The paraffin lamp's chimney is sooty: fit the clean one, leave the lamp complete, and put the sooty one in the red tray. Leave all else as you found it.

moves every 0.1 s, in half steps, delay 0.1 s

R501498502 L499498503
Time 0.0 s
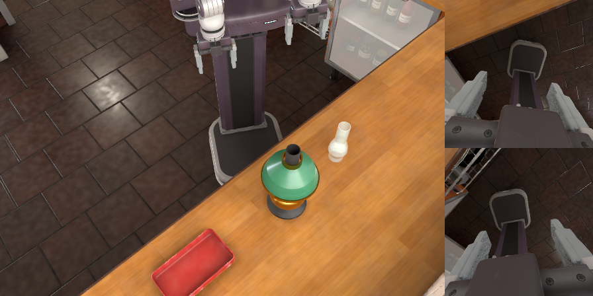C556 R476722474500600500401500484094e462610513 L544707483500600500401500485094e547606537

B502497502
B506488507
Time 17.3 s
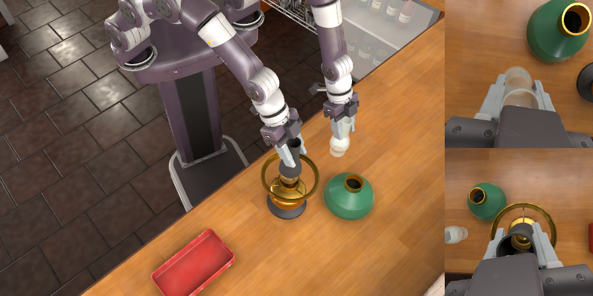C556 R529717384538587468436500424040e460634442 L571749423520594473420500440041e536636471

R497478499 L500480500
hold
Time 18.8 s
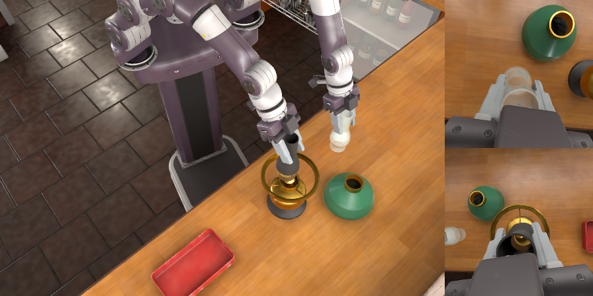C556 R525712381537587467433500425040e457631442 L569741421520594472418500442041e532631473

R417496445500518500500 L450416456500516500500
R413498442498520501500 L449414453501516502500
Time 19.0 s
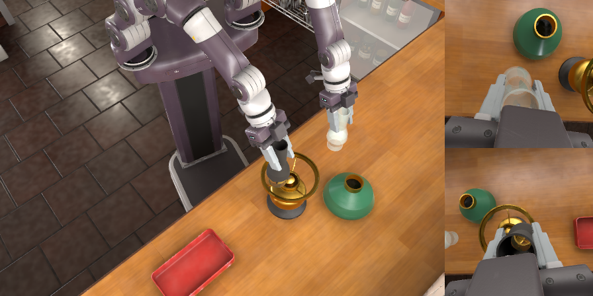C556 R517712376536587465429501429040e453630440 L564733417519594471416501447041e528627475

R412500440498522501500 L442420449499518503500
R411504441501522502500 L436432443498520501500
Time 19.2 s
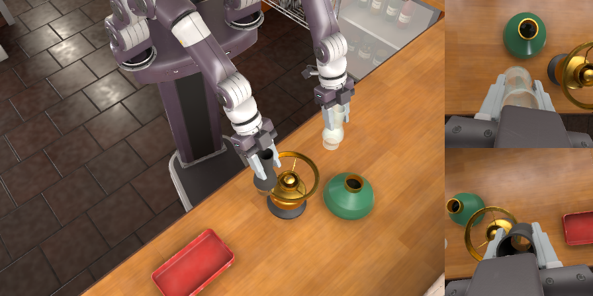C556 R508712369533586462424501435040e449629438 L558724412517594471413501452041e523623476

R411508443501522502500 L428456436498522501500
R411514443498522501500 L420476428500522500500
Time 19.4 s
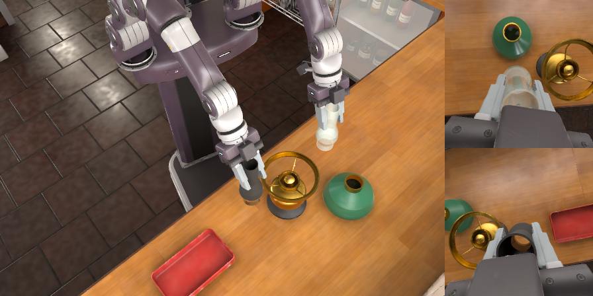C556 R498712363530587460419501441040e446629435 L552716406515594469409500458041e519621476

R413522442498520501500 L415490426500522500500
R417528445500520500500 L418498429498522501500
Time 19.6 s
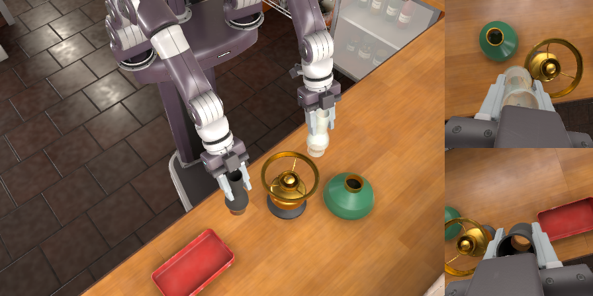C556 R487715355525587457414500450040e441631430 L541713396512594468405501468041e514623471

R420538448500520500500 L427504438498520501500
R426546452498518501500 L441510450498516501500
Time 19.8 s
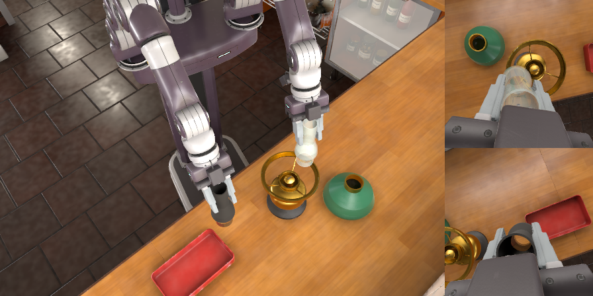C556 R477718348522587456410501456040e438634426 L532714389509594468403501475041e512626467

R434560459498514501500 L465514470498510501500
R446574467498512501500 L484516489
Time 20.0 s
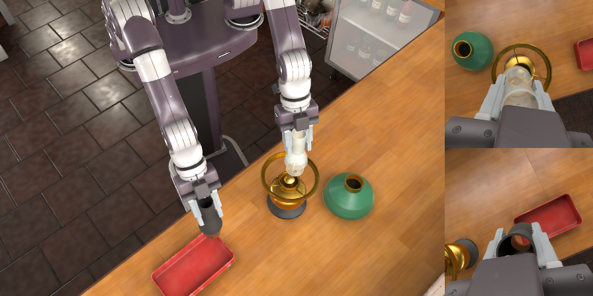C556 R471723344520587455408501461040e437635424 L527715385508594467402501479041e511628465

R462582479498510501500 L496510500498502501500
R478582490
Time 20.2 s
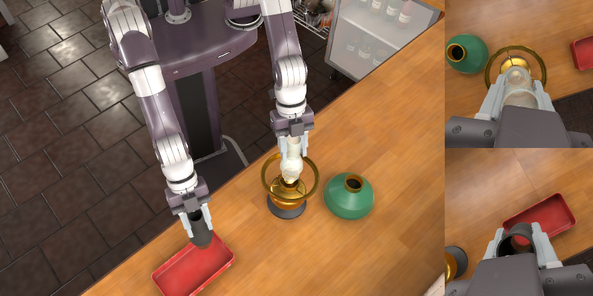C556 R465731340518587454406501465040e435641420 L525717383507594467402500481041e510629463

R490564498498502501500 L502498504
R496542502
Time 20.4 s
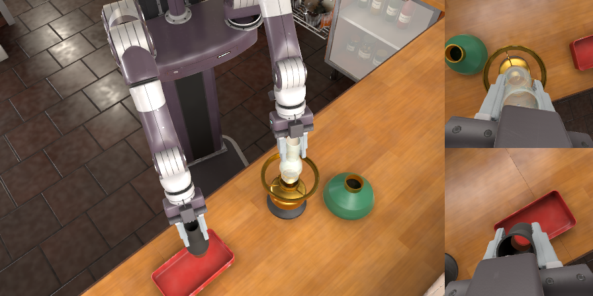C556 R462740338517587453406500467040e435646416 L525717383507594466402500482041e510629463

R500522504
R502506504500500500500
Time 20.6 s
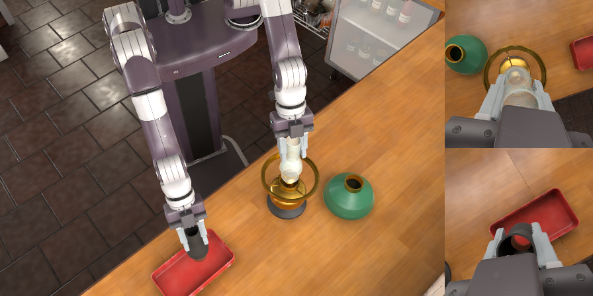C556 R462745338516587453405500468040e435650415 L525717383507594466402500482041e510629463

hold
hold
